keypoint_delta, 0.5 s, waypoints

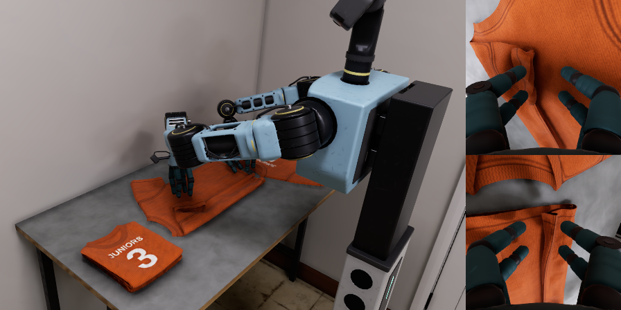R 93 699 1288, 35 90 -27, 71 -44 -54, 41, tips 18 -29 131, 19 29 131, -19 29 131, -19 -28 131. L -111 698 1099, 13 93 -35, -35 38 86, 41, tips 18 29 131, 19 -28 131, -19 -29 131, -19 29 131. Base. Camera 747, 3 45 89, 100 -8 0

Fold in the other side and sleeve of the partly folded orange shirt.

R520424484408498571425552558t500500500i500500500m500500500r500500500 L508429467467495592469540574t500500500i500500500m500500500r500500500
